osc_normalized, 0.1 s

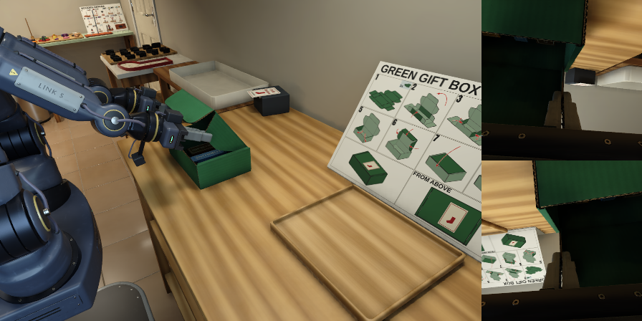R 482 -108 138, 90 -2 -43, 4 100 3, 2. L 482 100 139, 90 3 -44, -4 100 -2, 2. Base. Camera 233 -760 478, 40 76 -52, 87 -50 -6

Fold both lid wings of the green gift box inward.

[-0.010, -0.003, -0.014, -0.013, -0.033, 0.020, 0.71, -0.012, 0.003, -0.014, 0.006, -0.032, -0.013, 1.00, 0.000, 0.000, 0.000]
